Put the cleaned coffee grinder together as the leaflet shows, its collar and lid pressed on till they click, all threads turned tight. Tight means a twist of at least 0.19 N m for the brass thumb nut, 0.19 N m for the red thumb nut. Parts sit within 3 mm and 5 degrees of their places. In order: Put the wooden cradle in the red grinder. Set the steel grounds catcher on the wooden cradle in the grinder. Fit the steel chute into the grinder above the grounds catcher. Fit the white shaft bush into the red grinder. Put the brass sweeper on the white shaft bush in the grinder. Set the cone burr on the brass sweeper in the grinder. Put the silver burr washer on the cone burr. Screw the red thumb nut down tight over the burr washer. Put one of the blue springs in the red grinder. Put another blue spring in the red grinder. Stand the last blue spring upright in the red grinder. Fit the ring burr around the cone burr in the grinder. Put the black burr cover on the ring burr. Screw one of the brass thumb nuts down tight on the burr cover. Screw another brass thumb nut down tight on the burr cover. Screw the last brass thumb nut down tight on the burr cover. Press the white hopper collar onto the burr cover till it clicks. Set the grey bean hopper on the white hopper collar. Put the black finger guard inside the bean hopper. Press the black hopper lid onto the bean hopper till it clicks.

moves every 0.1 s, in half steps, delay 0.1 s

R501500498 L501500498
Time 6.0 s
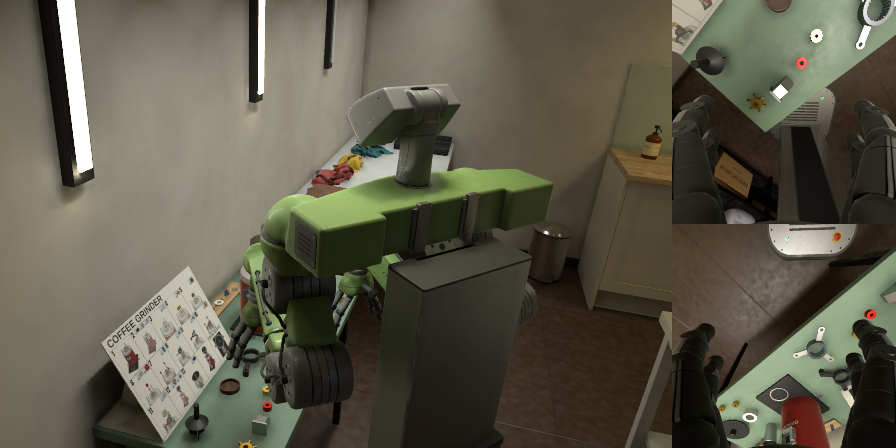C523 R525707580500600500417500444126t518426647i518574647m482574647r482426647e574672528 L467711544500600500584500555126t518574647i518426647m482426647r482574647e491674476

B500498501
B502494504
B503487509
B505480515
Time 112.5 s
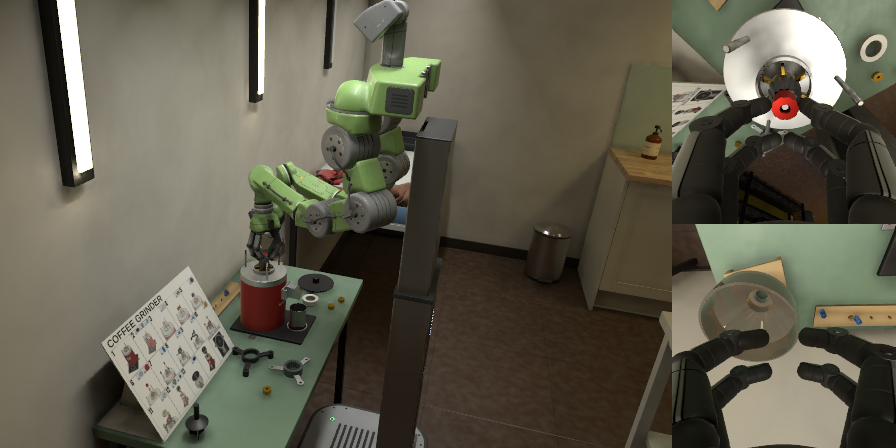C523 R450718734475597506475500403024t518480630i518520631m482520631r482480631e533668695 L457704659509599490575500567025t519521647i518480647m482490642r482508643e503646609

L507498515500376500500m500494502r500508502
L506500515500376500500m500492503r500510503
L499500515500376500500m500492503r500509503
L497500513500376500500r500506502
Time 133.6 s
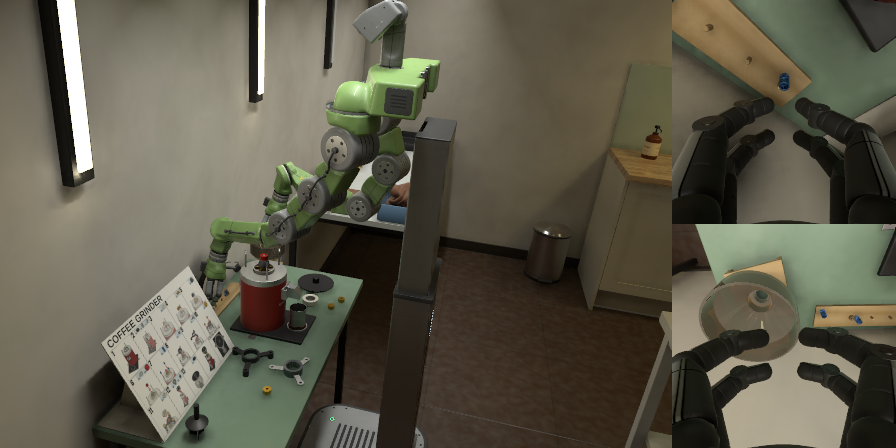C523 R450719734475597506475500403024t518480630i518520631m482520631r482480631e534668695 L406750664477597488544500410019t519518647i518483646m482483647r482518646e477660626

hold
L502518500
L504536501502502500500
L504542501
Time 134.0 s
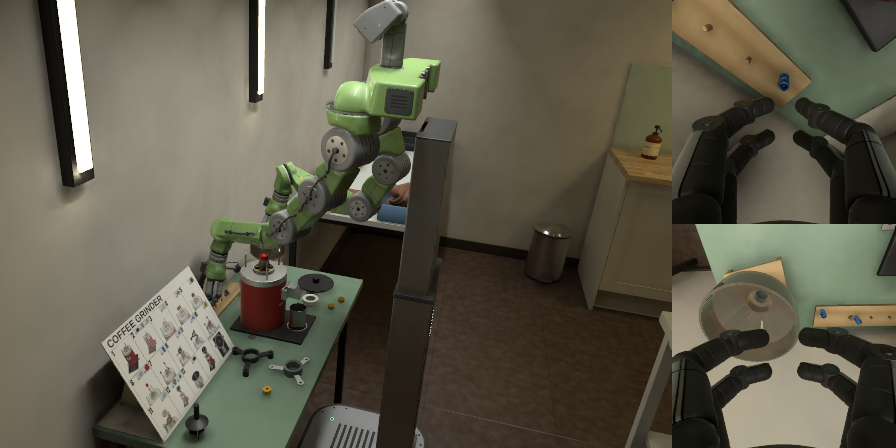C523 R450718734475597506475500403024t518480630i518520631m482520631r482480631e534668695 L406751664476597489543500410019t519518647i518483646m482483647r482518646e477660626

L502536500
L502520500
hold
hold
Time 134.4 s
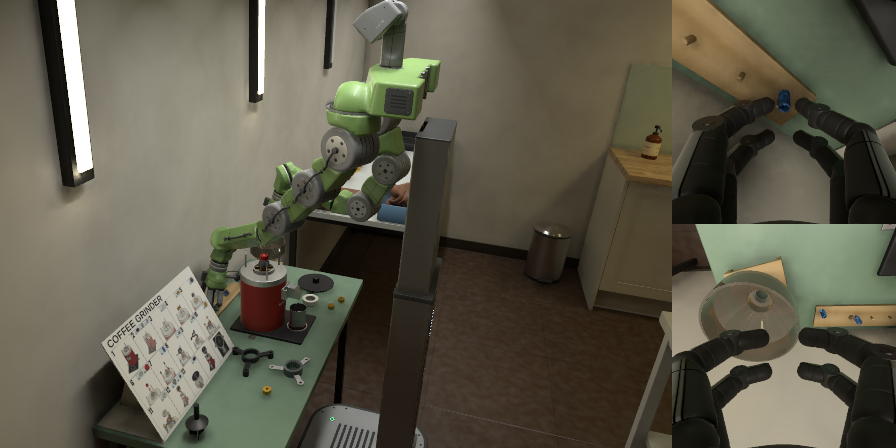C523 R449719734475597506475500403024t518480630i518520631m482520631r482480631e534668695 L407759664477597489543500410019t519518647i518483646m482483647r482518646e472656630

L503498497t500497500i500502500m500503500r500497500
Lt500494500i500504500m500505500r500495500
Li500504500m500505500
Lt500494500i500505500m500506500r500495500
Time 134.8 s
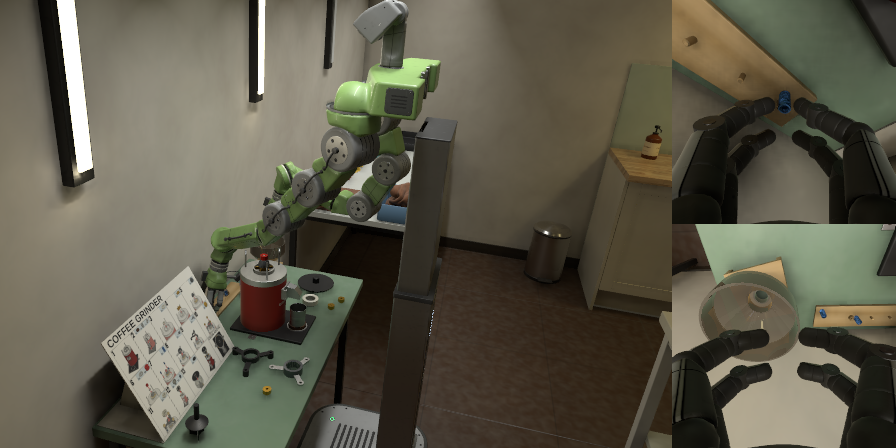C523 R450718734475597506475500403024t518480630i518520631m482520631r482480631e534668695 L407759664477597490543500410015t519515647i518484646m482485647r482516647e472656630

Lt500494500i500505500m500506500r500495500
Lt500499500i500499500m500506500r500495500
Li500500499m500506500r500495500
Li500500499r500495500
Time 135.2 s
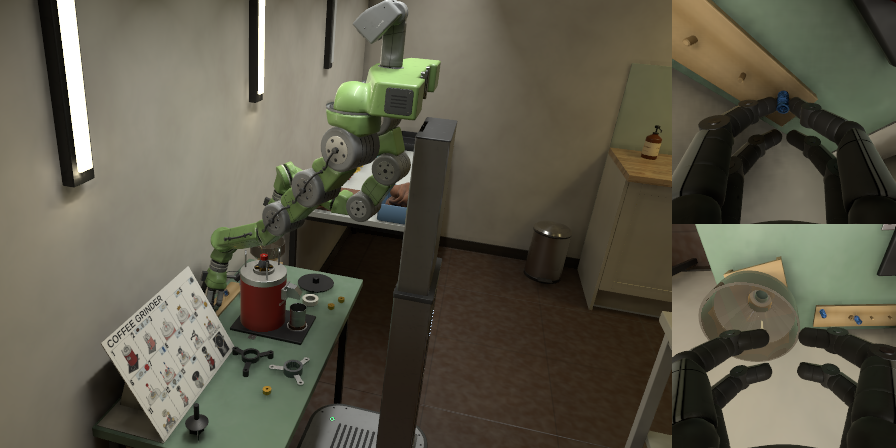C523 R450718734475597506475500403024t518480630i518520631m482520631r482480631e534668695 L407759664477597490543500410009t519511648i518486647m482492647r482510647e472656630

Lt500497499i500503499m500502499r500499499
Lt500493498i500508498m500506497r500494497
Lt500490496i500513496m500511494r500490495
Lt500489495i500515494m500513493r500487494
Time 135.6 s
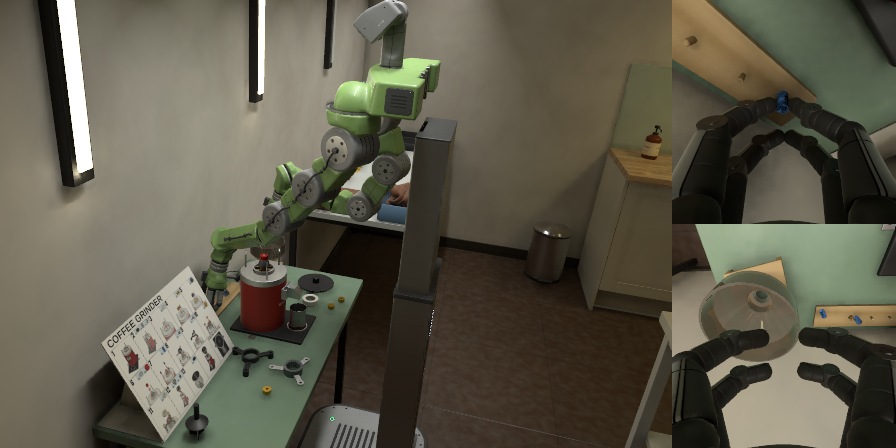C523 R450718734475597506475500403024t518480630i518520631m482520631r482480631e534668695 L407759664477597490543500410009t519510647i518486647m482494647r482508646e472656630

hold
Li500515494
hold
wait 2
L502474498
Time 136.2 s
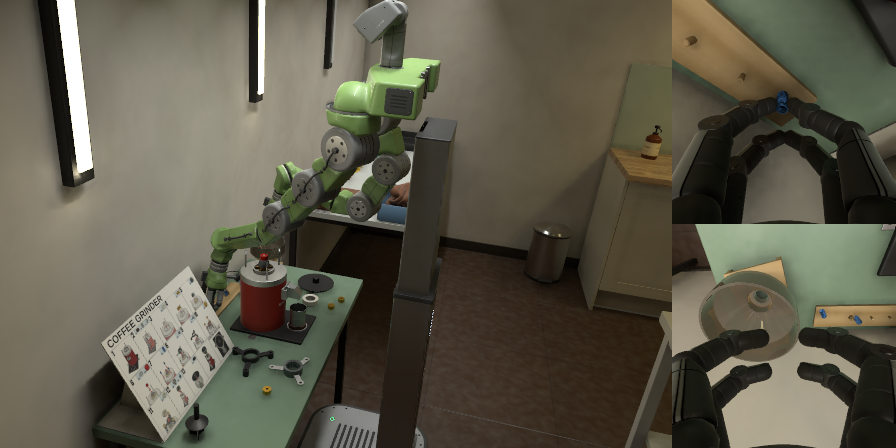C523 R450718734475597506475500403024t518480630i518520631m482520631r482480631e534668695 L407759664477597490543500410007t519509647i518486647m482496646r482507646e472656630

L502450498
L508434500500492500500
L515426501500482498500
L527414500502466498500
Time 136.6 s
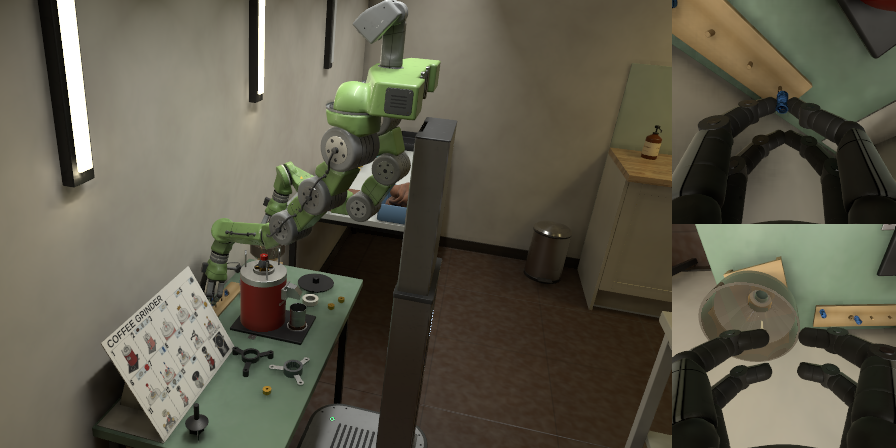C523 R450718734475597506475500403024t518480630i518520631m482520631r482480631e534668695 L408749665477597489546501411007t519509647i518486647m482496646r482507646e478661626

L537404493501454496500
L540396478501456496500
L537390465500468498500
L547394456498474498500
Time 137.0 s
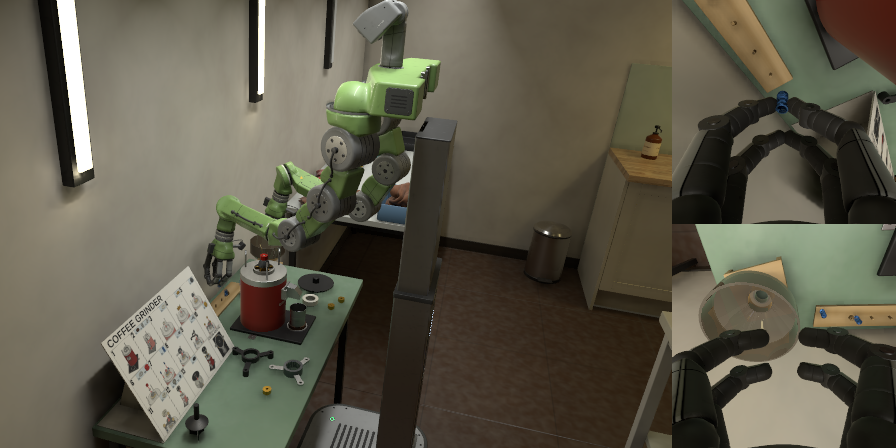C523 R449719734475597506475500403024t518480630i518520631m482520631r482480631e534668695 L415729662482597485568501427007t519509647i518486647m482496646r482507646e484664622

L560402459498476498500
L575410462498476498500
L587418466496474499500
L595426466496474499500e549476470
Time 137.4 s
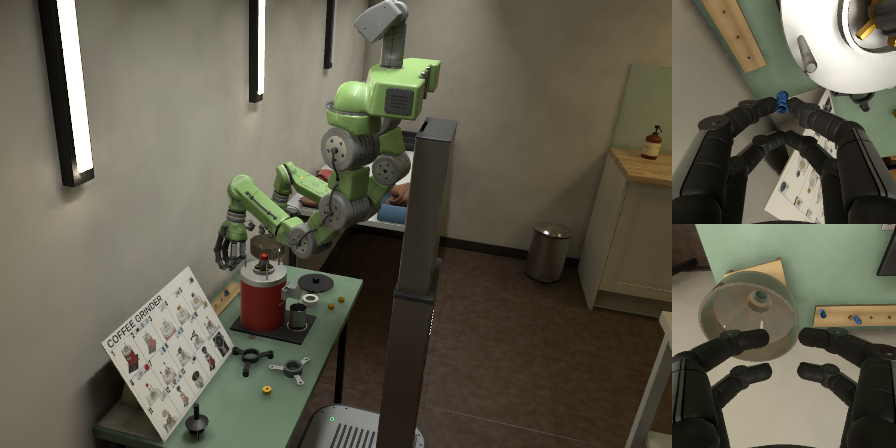C523 R450718734475597506475500403024t518480630i518520631m482520631r482480631e534668695 L428709653484597483579502439007t519509647i518486647m482496646r482507646e493665615

Re498504500 L597432466496476499500e553454463
L598440463496480499500e557442454
L594452464496482499500e557442452
L575476470498484498500e544456459
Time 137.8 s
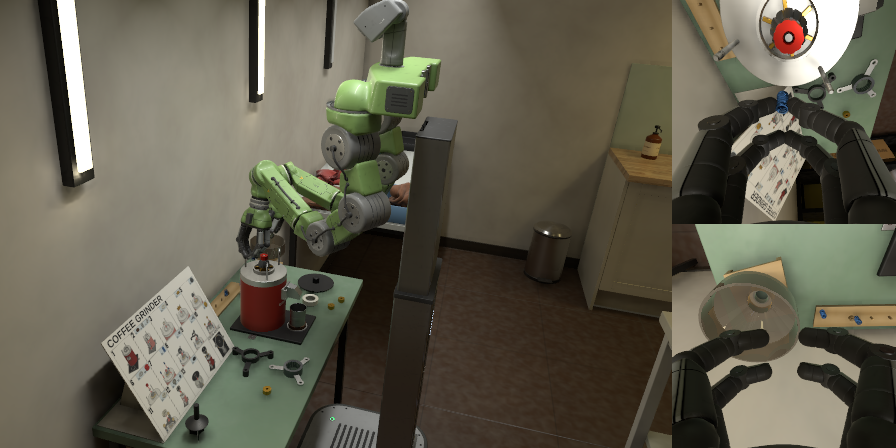C523 R450719734475597506475500403024t518480630i518520631m482520631r482480631e534669695 L448695646487597479588502452007t519509647i518486647m482496646r482507646e505658607

L555498479497488497500e528476471
L528506489e513492487
L509502496e503494497
hold
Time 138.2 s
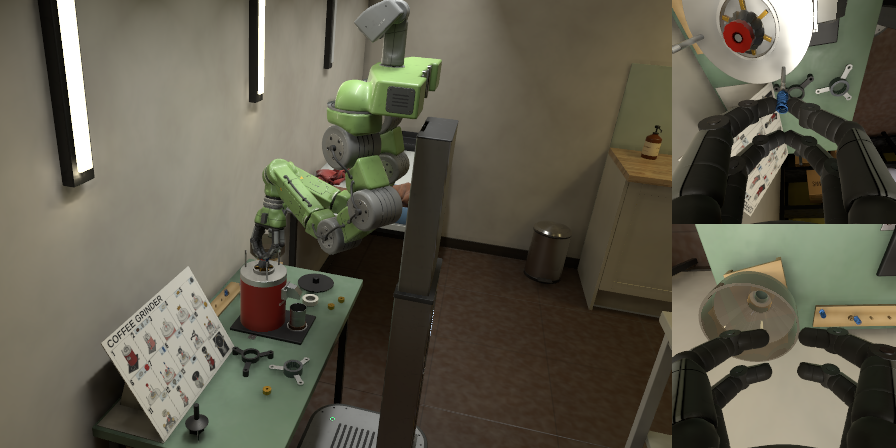C523 R450718734475597506475500403024t518480630i518520631m482520631r482480631e533669695 L457694643489597477591501458007t519509647i518486647m482496646r482507646e512653600

hold
L502502500
L502506498
L502512498
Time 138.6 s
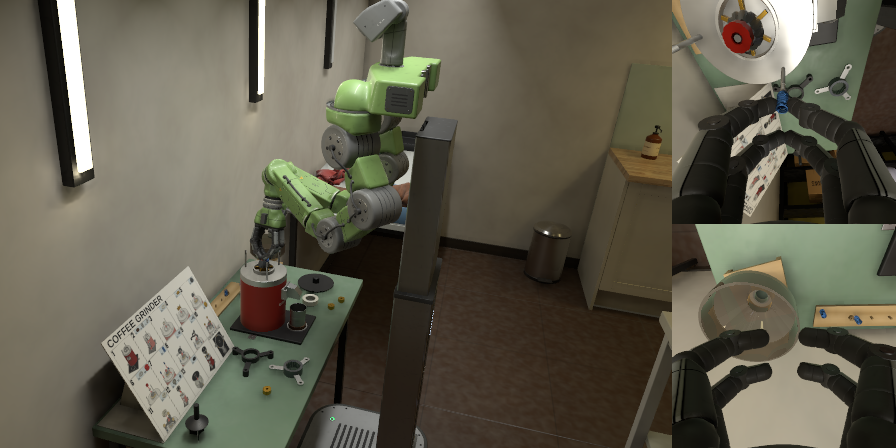C523 R450718734475597506475500403024t518480630i518520631m482520631r482480631e533669695 L457694643489597477591500458007t519509647i518486647m482496646r482507646e512653600

L502518498e502504498
L502526500e503508497
L502532500
L504534499
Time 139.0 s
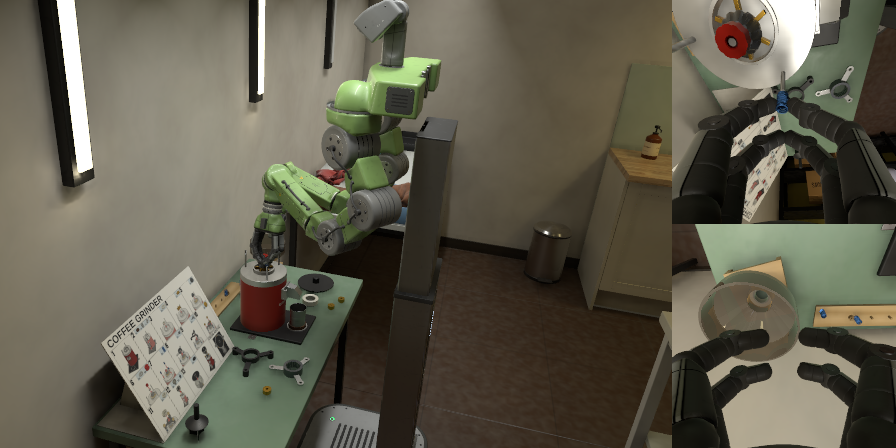C523 R449719734475597506475500403024t518480630i518520631m482520631r482480631e533669695 L457699643490597477591500458007t519509647i518486647m482496646r482507646e512654600

L504532499
L502534498
L502534498
L502532500
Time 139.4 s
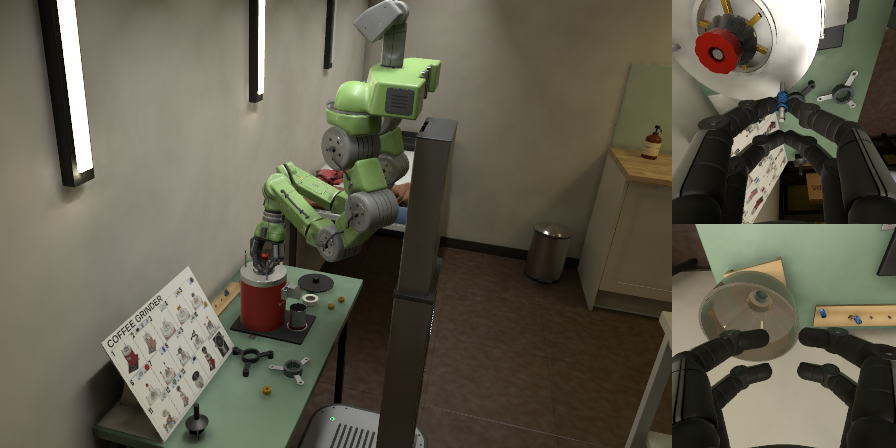C523 R450718734475597506475500403024t518480630i518520631m482520631r482480631e533669695 L457706643490597477591500458007t519509647i518486647m482496646r482507646e512659599

L502526500
L502514498
L502504498
hold
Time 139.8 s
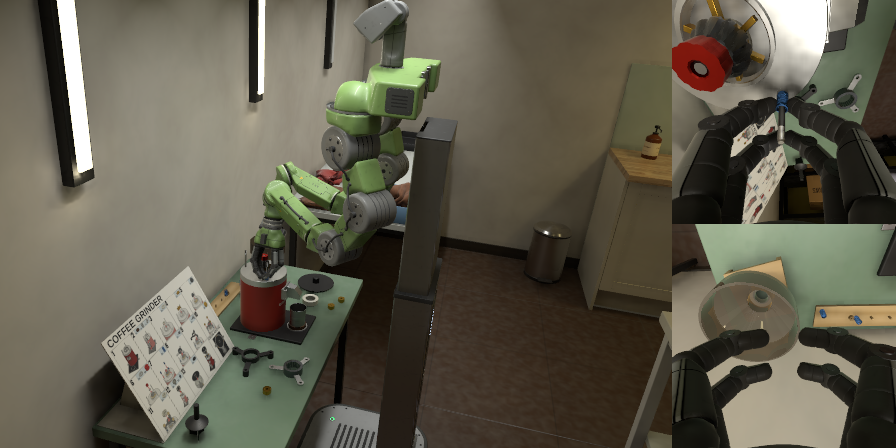C523 R449718734475597506475500403024t518480630i518520631m482520631r482480631e533669695 L457711643489597477591500458007t519509647i518486647m482496646r482507646e513661599

hold
Rt500499500r500499500
Rt500493506i500506506m500506506r500493506
Rt500480514i500522515m500523515r500477515
Rt500461517i500541517m500542517r500459517 Lt500491496
Rt500456510i500546509m500546509r500454509
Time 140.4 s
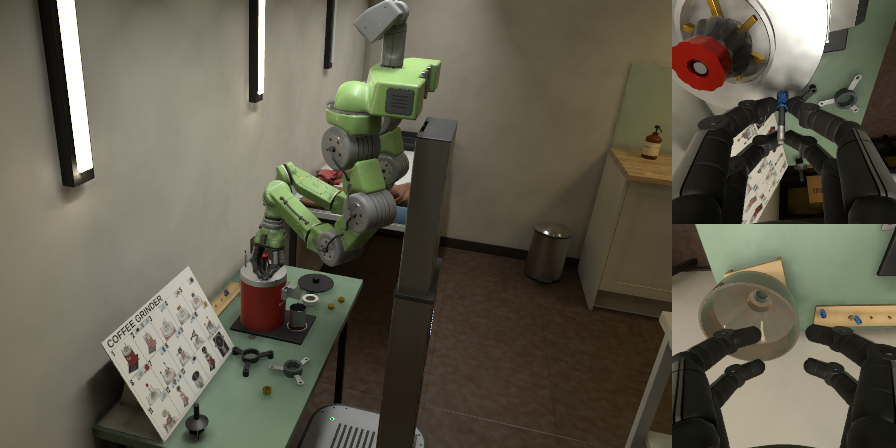C523 R450718734475597506475500403050t518467641i518533642m482533642r482467642e533669695 L457711643489597477591500458007t519509647i518486647m482496646r482507646e513661599

Rt500471503m500533501r500467501
Rt500483498i500516498
Lm500511494r500489494
Lm500510494r500490494
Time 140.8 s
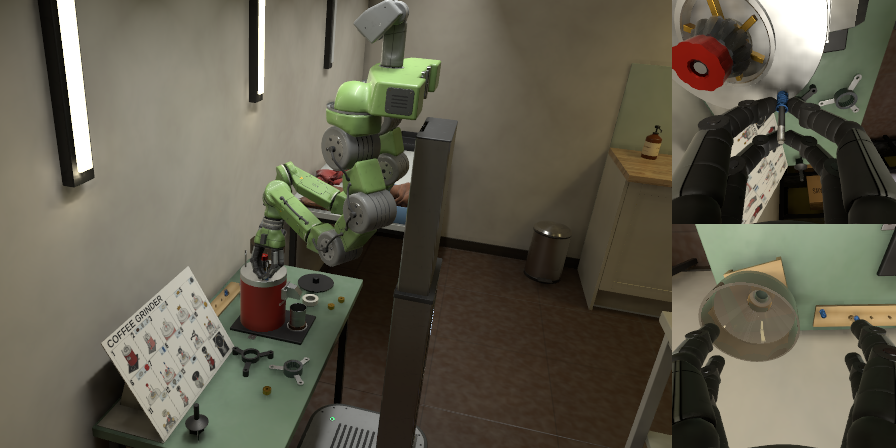C523 R450718734475597506475500403126t518429647i518573647m482573647r482427647e533669695 L457711643489597477591500458007t519509647i518486647m482496646r482507646e513661599

Lt500493497i500512495m500508496r500492496
Lt500498499i500504498m500502499r500499499
Lt500501500i500499500m500498501r500503501
Lt500501500m500497500r500503501
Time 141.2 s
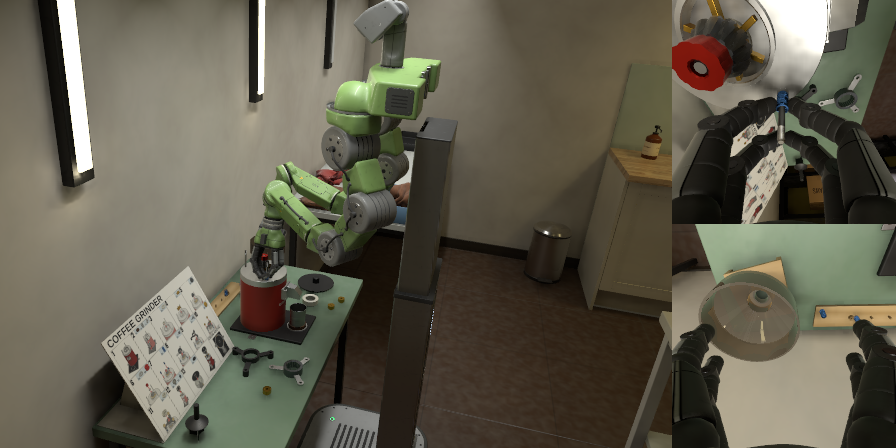C523 R450718734475597506475500403126t518426646i518574647m482574647r482426647e533669695 L457711643489597477591500458008t519510647i518486647m482495646r482508645e513661599

Lt500502500i500498500m500496500r500503500
Lt500502500i500498500m500496500r500503500
Lt500505500i500495500m500493501r500506500
Li500496500m500492501r500506501
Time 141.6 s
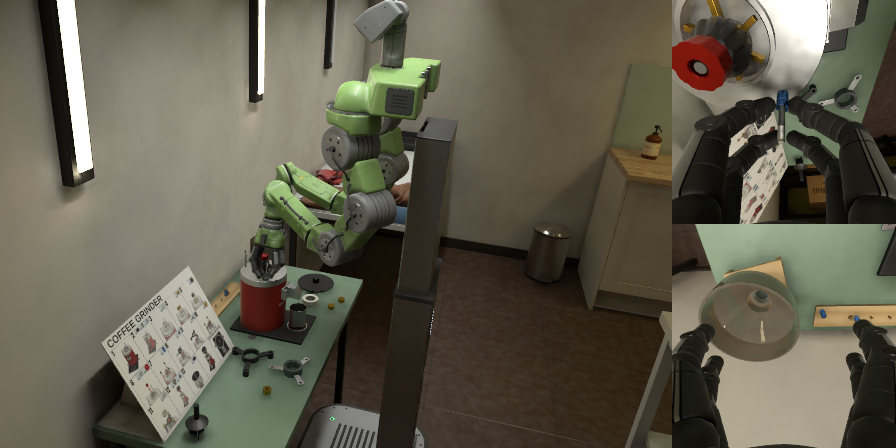C523 R450718734475597506475500403126t518426646i518574647m482574647r482426647e533669695 L457711643489597477591500458013t519513647i518484647m482491646r482511646e513661599

Li500499500
Li500502500
R502498498t500504500i500497500m500497500r500503500 L502496500t500502500i500501500m500497500r500503500
R493500489t500510500i500491500m500492500r500508500 L502476500r500502500
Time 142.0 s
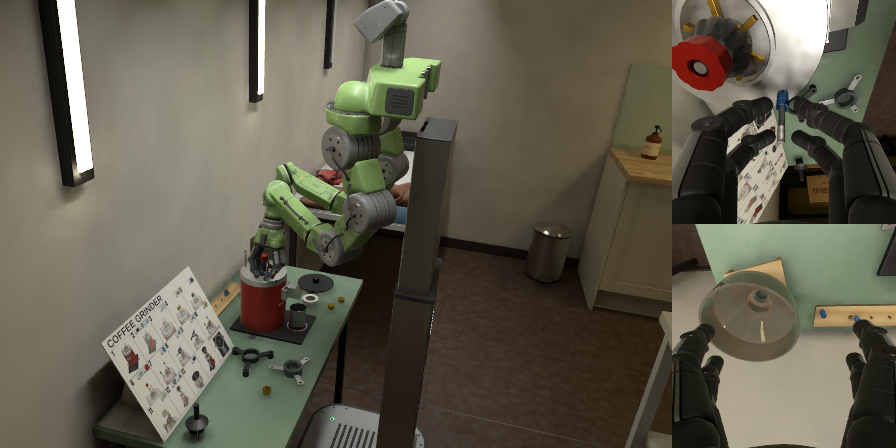C523 R450718734475597506475500403126t518426646i518574647m482574647r482426647e533669695 L457711643489597477591500458018t519516647i518482647m482484647r482516647e513661599

R485500481500498500500t500513500i500488500m500488500r500512500 L502454500
R482502475500496500500t500511500i500489500m500489500r500511500 L502438500
R482502475500496500500t500507500i500489500m500489500r500511500 L500436498t500502500i500498500m500498500r500502500e497456505
R480502476500496500500t500505500i500489500m500489500r500511500 L492440492500506500500t500507500i500493500m500492500r500508500e498452500
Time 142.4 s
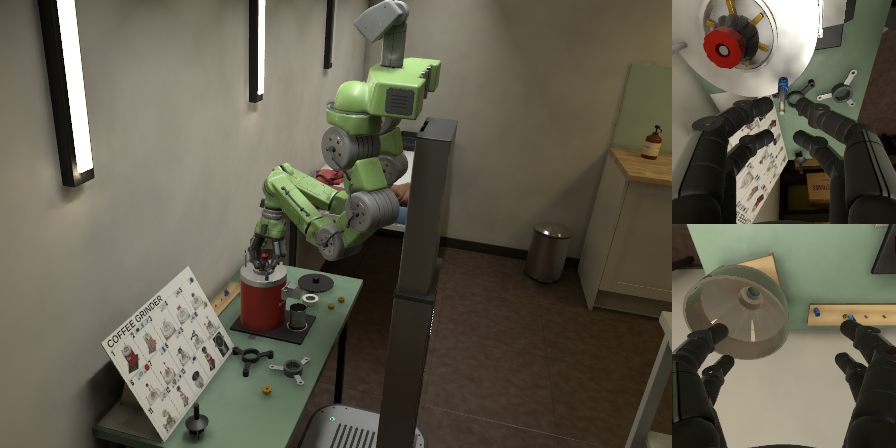C523 R446719730475597506477500403104t518441647i518560647m482561647r482439647e532669695 L457701643489597477591500458020t519518647i518482647m482482647r482518647e512658599

R480502476500496500500t500504500i500489500m500489500r500511500 L482450484502512500500t500513500i500487500m500487500r500513500e500458498
R482504475500496500500t500505500i500489500m500489500r500511500 L466466475503520497500t500516500i500483500m500483500r500517500
R482502475t500507500i500489500m500489500r500511500 L452478468505526497500
R482502475500496500500t500508500i500489500m500489500r500511500 L444484464507530496500
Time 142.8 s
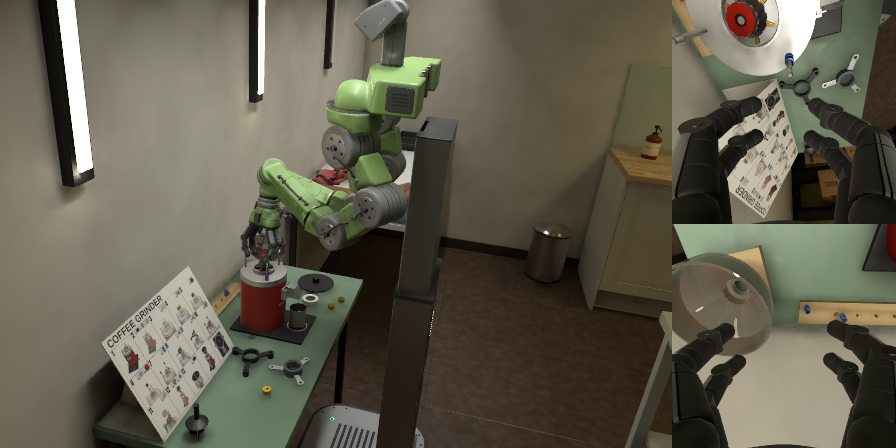C523 R442720725475597506479500402085t518446647i518547647m482548647r482452647e530669695 L452692639488597480586500449049t519533647i518468647m482468647r482532647e512650599

R482502477t500509500i500489500m500489500r500511500 L444486462507530496500
R482502477500496500500t500509500i500488500m500488500r500512500 L446486461507530494500
R481504478t500509500i500488500m500488500r500512500 L446486463507530494500
R481506478498496500500t500509500i500488500m500487500r500512500 L446486463507530494500
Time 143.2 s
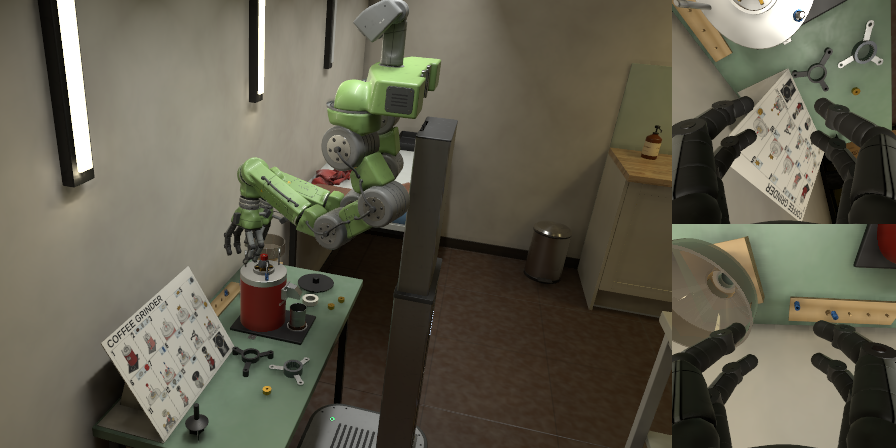C523 R438721720476597505482501402060t518458647i518534647m482534647r482466647e527668696 L440689632489599488573500431057t519536647i518463647m482463647r482537647e510649600

R482506477498496500500t500511500i500487500m500487500r500513500 L444486464505530495500
R482506477500496500500t500512500i500489500m500488500r500512500 L444486464505532495500
R482510477500496500500t500512500i500494500m500494500r500506500 L446484463505532495500
R481510480500496502500t500512500i500496500m500496500r500504500 L449486465505528495500
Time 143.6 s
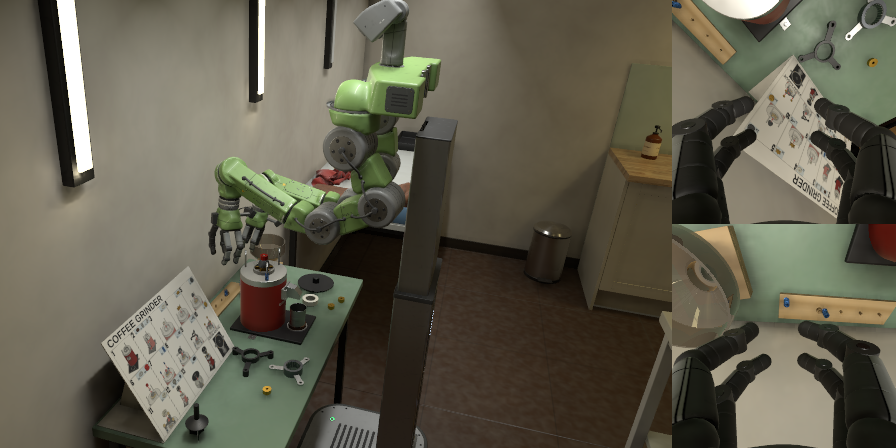C523 R434722716476597504484500401033t518471647i518520647m482520647r482480647e524668696 L428687625492600495555500417057t519536647i518463647m482463647r482537647e503646601

R483512479500496502500t500502500i500495499m500495499r500505499 L456488469503524495500
R483514481500496500500t500504499i500490497m500490497r500510497 L473492482502514498500
R484516483500496500500t500504500i500499500m500500499r500501500
R484518485500496502500t500505499i500498499m500498499r500502499
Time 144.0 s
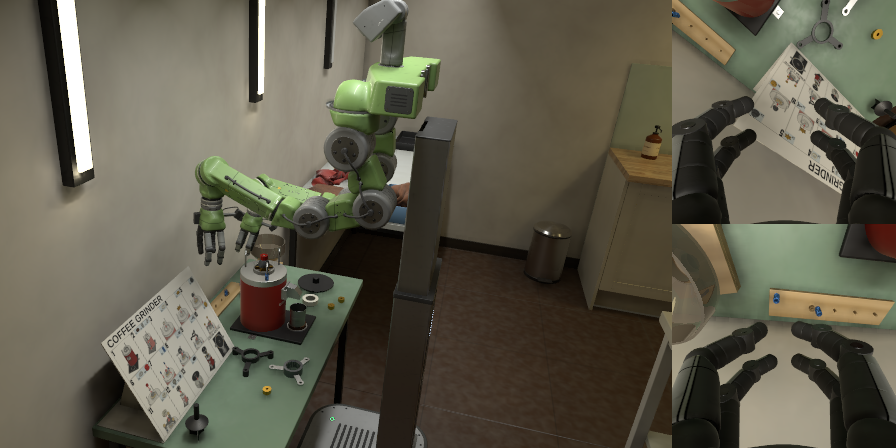C523 R429726712476597504487500401019t518478646i518513645m482513646r482487646e521668695 L420685619495600498543500410057t519536647i518463647m482463647r482537647e495643601

R486520485498496502500t500501500i500505501m500505501r500495501
R486518485t500501500 L504498501
R486518485500496500500
R486520485500496500500
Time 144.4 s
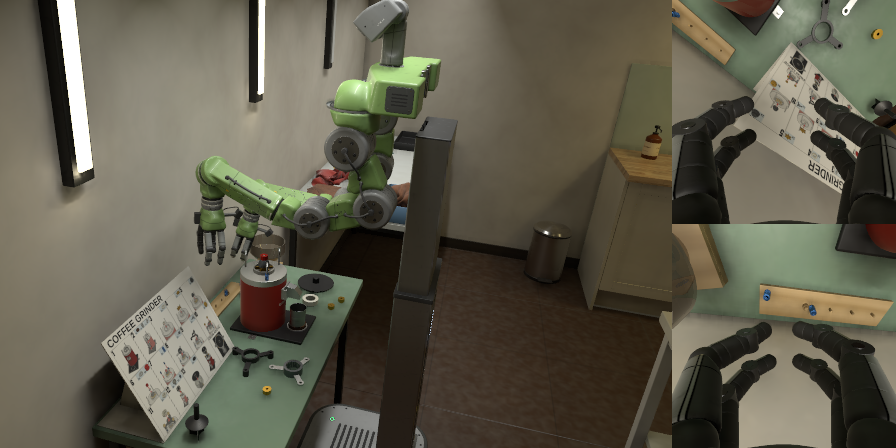C523 R426730709475597503489500401019t518482646i518517646m482517646r482483646e519668695 L420685620495600498543500410057t519536647i518463647m482463647r482537647e495643601

R484522485500496500500
R484520485500496502500
R487520487
R487518487500496502500
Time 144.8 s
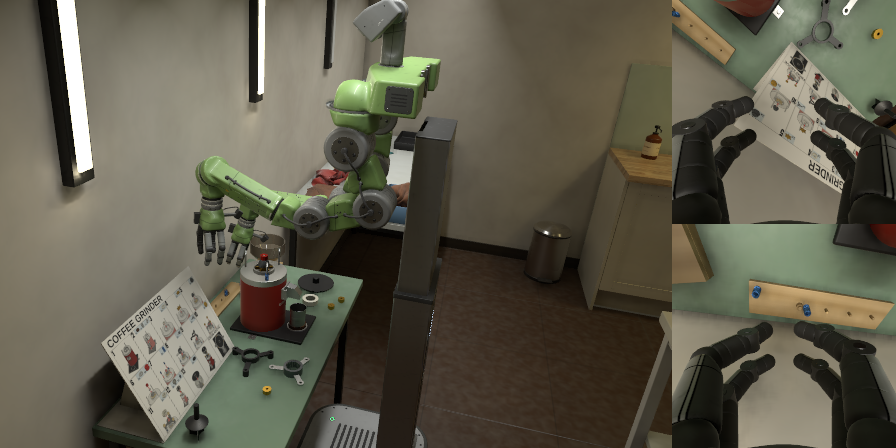C523 R422734706475597502492500400019t518482646i518517646m482517646r482483646e515668695 L420685620495600498543500410057t519536647i518463647m482463647r482537647e495643601

R487520487
R486520485500496500500
R486520485500496500500
R485520487
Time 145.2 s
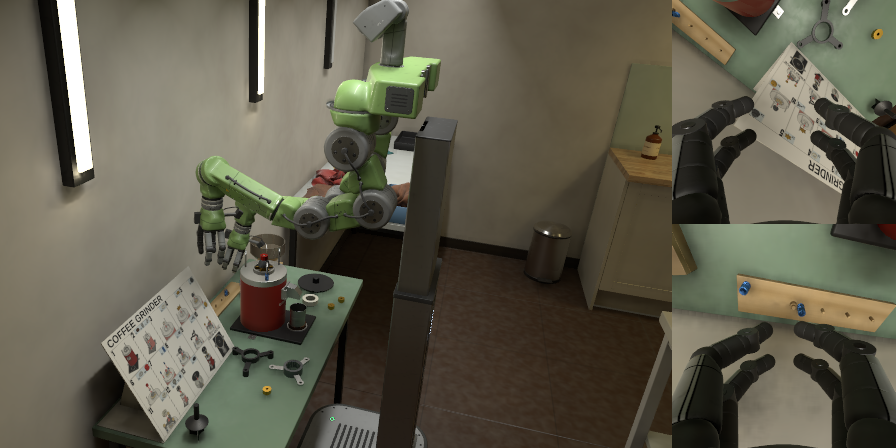C523 R419739703475597502495501400019t518482646i518517646m482517646r482483646e512667694 L420685620495600498543500410057t519536647i518463647m482463647r482537647e495643601

R485520487498496500500
R487520487
R487520487500496502500
R486520485500496502500
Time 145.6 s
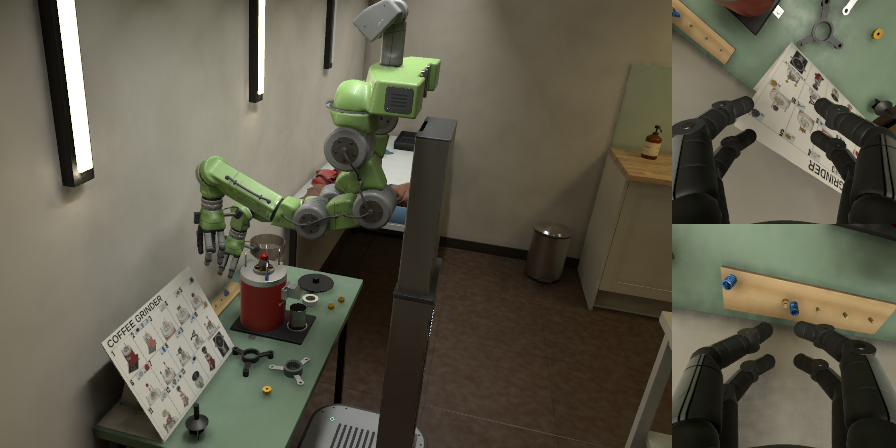C523 R416744700475597501497500400019t518482646i518517646m482517646r482483646e507666694 L420685620495600498543500410057t519536647i518463647m482463647r482537647e495643601

R486520485500496502500
R485520487500496500500
R487518487
R492510492
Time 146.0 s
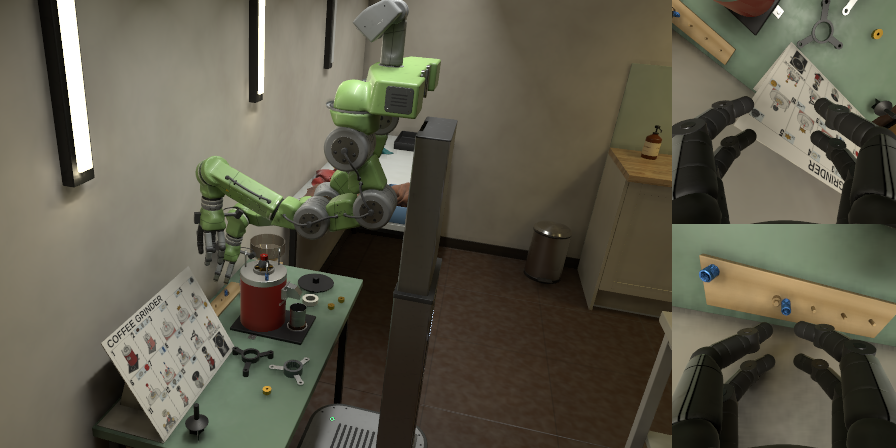C523 R412748697475597500500500400019t518482646i518517646m482517646r482483646e503665694 L420685620495600498543500410057t519536647i518463647m482463647r482537647e495643601

hold
hold
L504498499500502500500
hold
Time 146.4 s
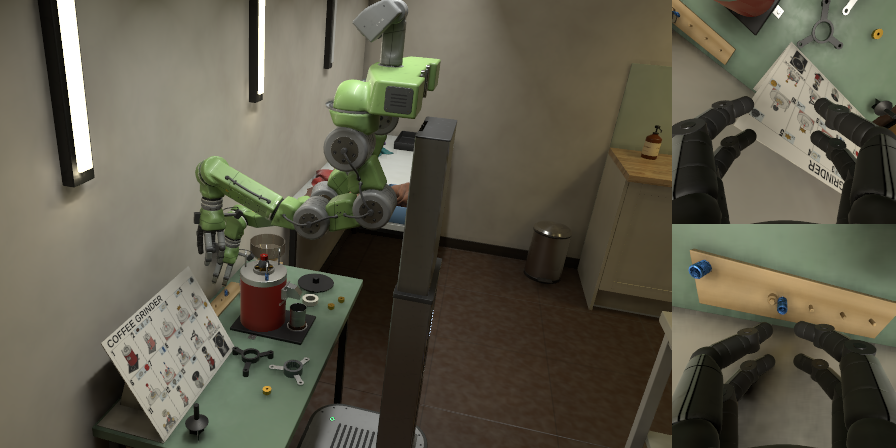C523 R411749696475597500500500400019t518482646i518517646m482517646r482483646e501664693 L420685620495600498543500410057t519536647i518463647m482463647r482537647e495643601

hold
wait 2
L502500502
hold
hold
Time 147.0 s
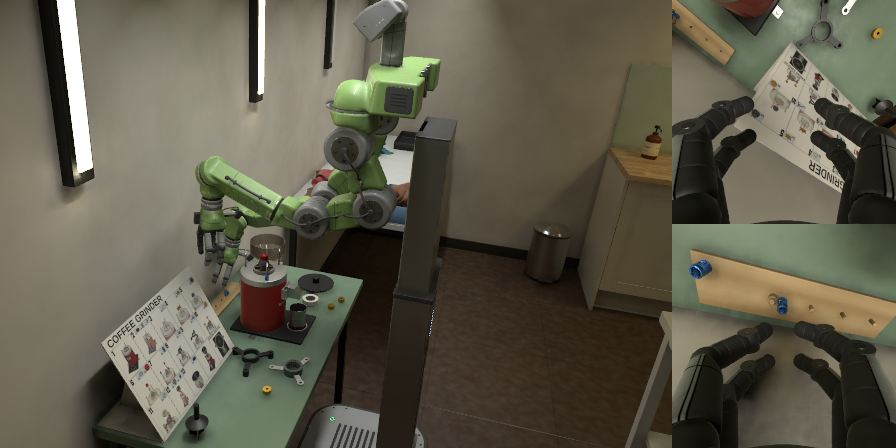C523 R411749696475597500500500400019t518482646i518517646m482517646r482483646e501664693 L420685620495600498542500409057t519536647i518463647m482463647r482537647e495643601

hold
R502510500500490502500
R502522500500482502500
R502530500498484500500
R500530502e486504503
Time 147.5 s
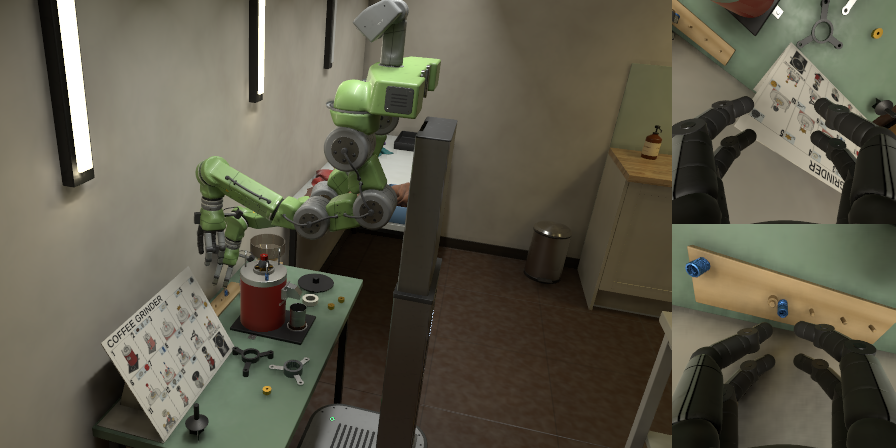C523 R412752696474597499507500400019t518482646i518517646m482517646r482483646e500664694 L420685620495600498542500409057t519536647i518463647m482463647r482537647e495643601

R502522502e494508501
Re498506500
R500500500 L500496500
hold
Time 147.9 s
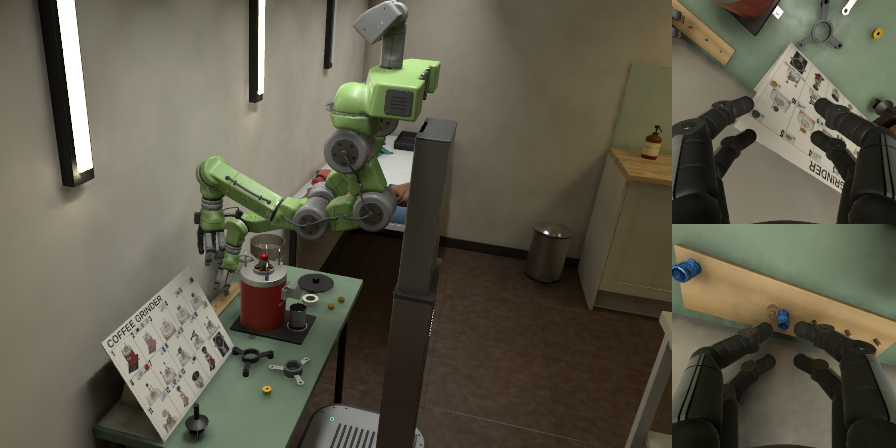C523 R412756696474597497510500400019t518482646i518517646m482517646r482483646e499665694 L420685620495600498542500409057t519536647i518463647m482463647r482537647e495644601

Rr500499501
hold
R502498500502500500500
R498502500503504493500
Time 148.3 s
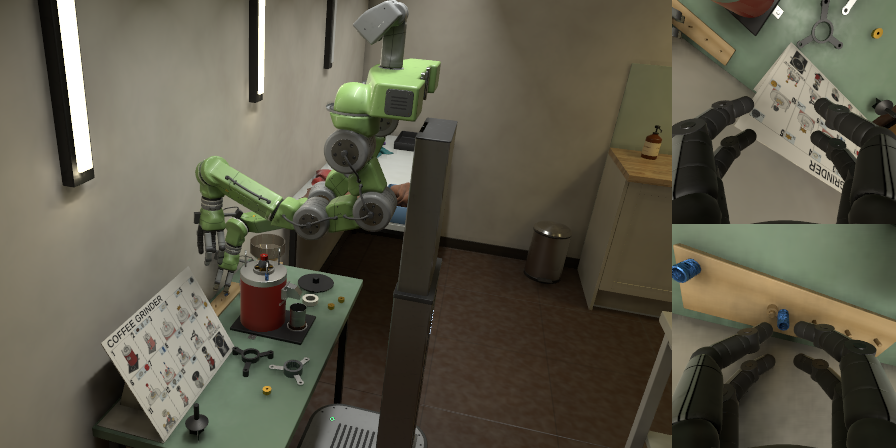C523 R412756696474597497510500400019t518482646i518517646m482517646r482483647e499665694 L420685620495600498542500409057t519536647i518463647m482463647r482537647e495643602

R496506501501510487500
R496508501r500499500
R498510500501504496500
R498508500
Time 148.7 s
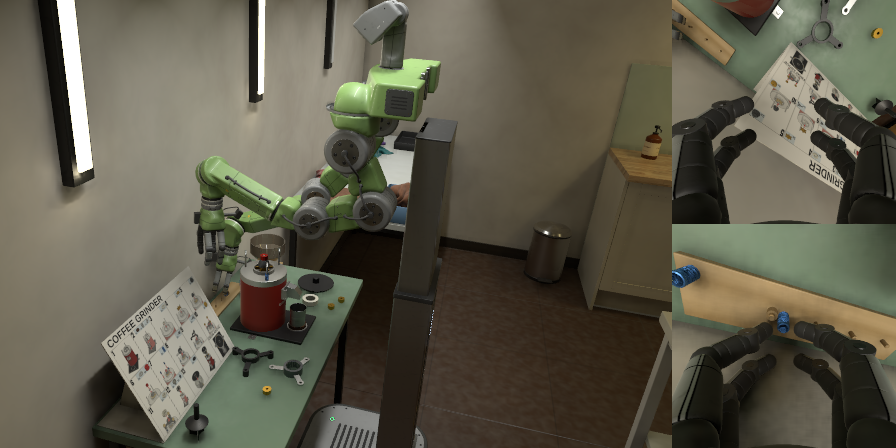C523 R411758696480598499505500400019t518482646i518517646m482517646r482484647e493662694 L420685620495600498542500409057t519536647i518463647m482463647r482537647e495643602

Rr500497500
R500500500 L502500502
Rt500502500i500499500m500499500r500500501
Rt500504500i500496500m500496500r500503500
Rt500504500
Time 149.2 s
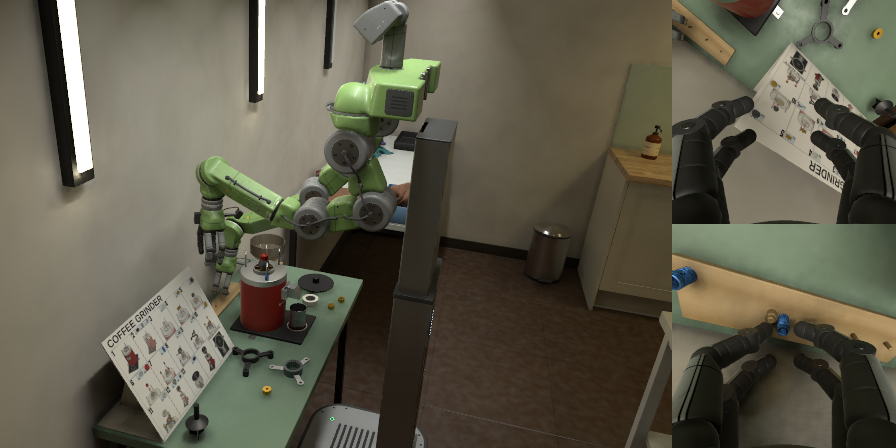C523 R411759696480598500504501400018t518483646i518517646m482517646r482484646e492661694 L420685620495600498542500409057t519536647i518463647m482463647r482537647e495644602

Rt500504500i500496500m500496500r500505500
Rt500504500i500496500m500496500
Rt500505500i500496500m500496500r500504500
Rt500499500i500501500m500496500r500505500
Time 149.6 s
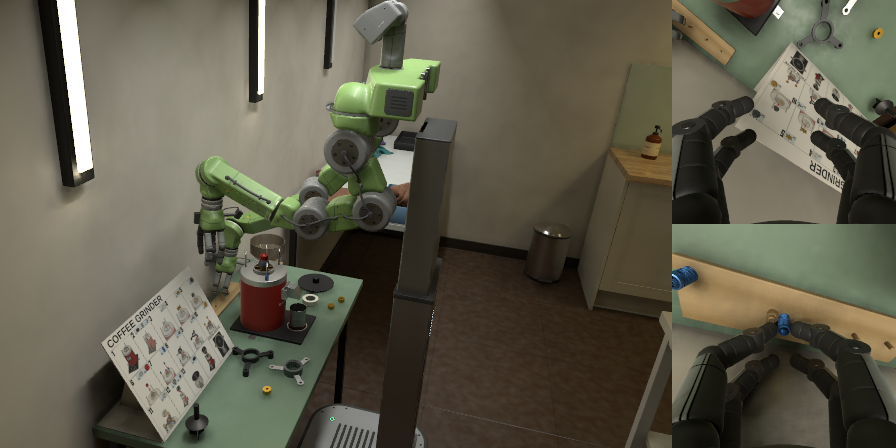C523 R411759696480598500504501400010t518487647i518514647m482513646r482488647e492661694 L420685620495600498542500409057t519536647i518463647m482463647r482537647e495644602

Rt500499500i500501500m500496500r500505500
Rm500496500r500505500
Rm500496500r500505500
Rt500501500i500498500m500499500r500501500
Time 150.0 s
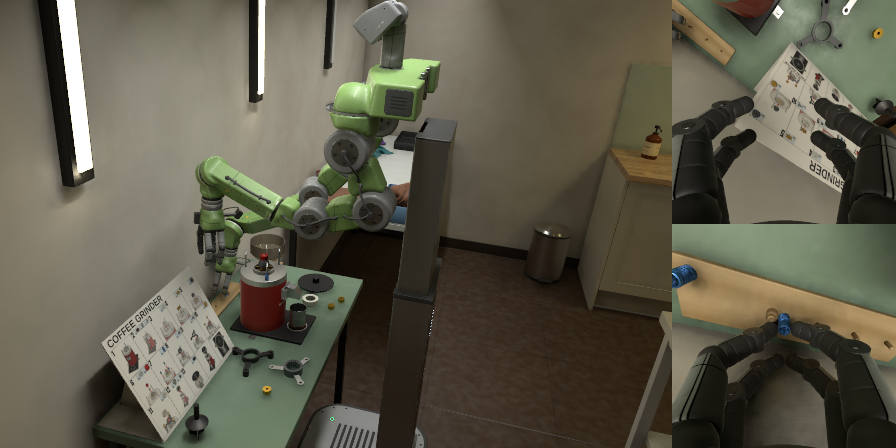C523 R411759696480598500504501400011t518487647i518514647m482508646r482493647e491661694 L420685620495600498542500409057t519536647i518463647m482463647r482537647e495644602

Rt500505498i500493497m500495497r500506497
Rt500506498i500492497m500494497
Rm500494497r500507497
Ri500496499m500494498
